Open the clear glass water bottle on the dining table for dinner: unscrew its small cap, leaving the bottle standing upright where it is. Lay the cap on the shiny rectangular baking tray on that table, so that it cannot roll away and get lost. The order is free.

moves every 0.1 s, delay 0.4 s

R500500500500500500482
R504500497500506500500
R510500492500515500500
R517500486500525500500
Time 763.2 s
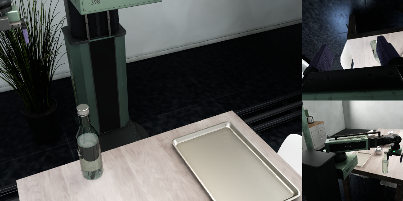C538 R389623486500600500591500541094e403574506

R523500481500534500500
R526500478500539500500
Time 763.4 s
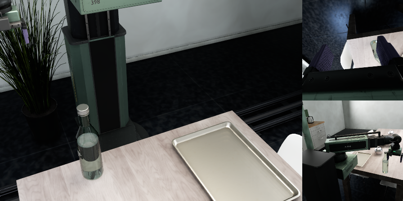C538 R389623486500600500592500540094e403574506

R526500478500540500500
R526500478499540500500
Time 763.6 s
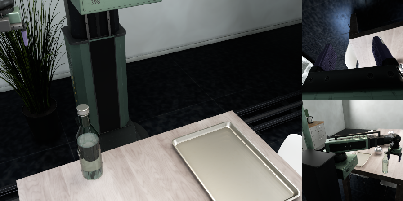C538 R392623483500600500597500526076e405574505

R527500478499540499500
R527500478500540499500
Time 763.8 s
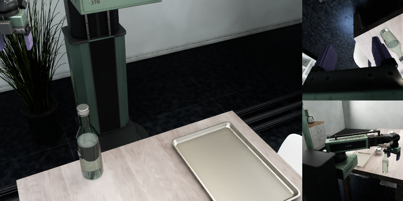C538 R396623480500600500600500506076e409574501

R526500478500540500500
R526500478499540500500
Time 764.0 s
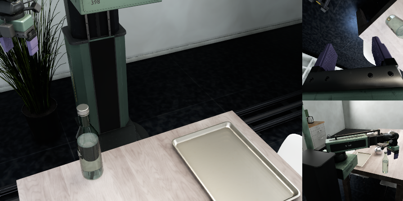C538 R403623474499600500595501468076e413574497

R527500478499540499500
R527500478500541499500
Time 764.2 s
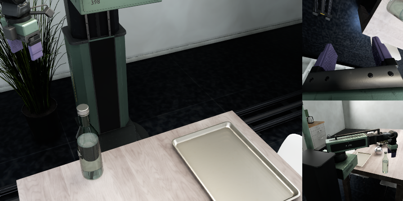C538 R409623468500600500580500441076e418574493

R526500478500541500500
R526500478499540500500
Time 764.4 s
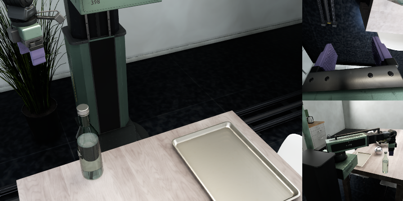C538 R415623463499600500558501419076e422574488

R526500478499540499500
R526500478500540499500
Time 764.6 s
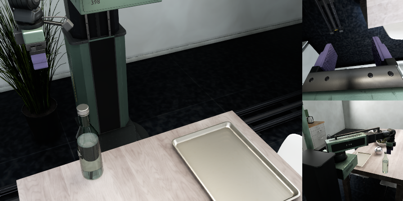C538 R421623458500600500531500405076e426574484

R526500478500540500500
R527500478500540500500
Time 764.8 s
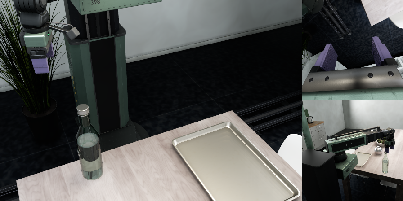C538 R425623455499600501507501400076e431574479

R527500478499540500500
R525500479499538500500
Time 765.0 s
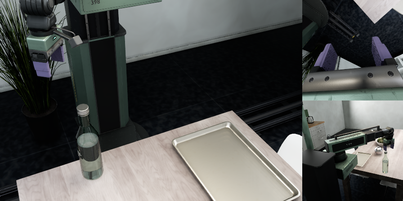C538 R432623448500600500469500405076e435574474

R523500481500536499500
R520500484500530499500
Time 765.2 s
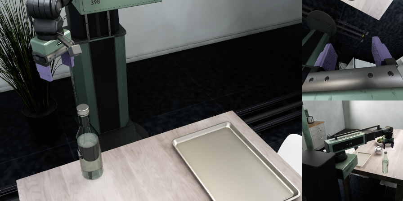C538 R436623444500600500448500414076e440574469

R515500488500523500500
R509500493500514500500
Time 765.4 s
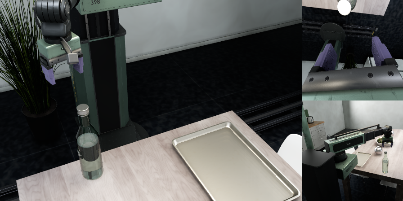C538 R442623439499600500425500434076e445574464

R503500497499506500500
hold
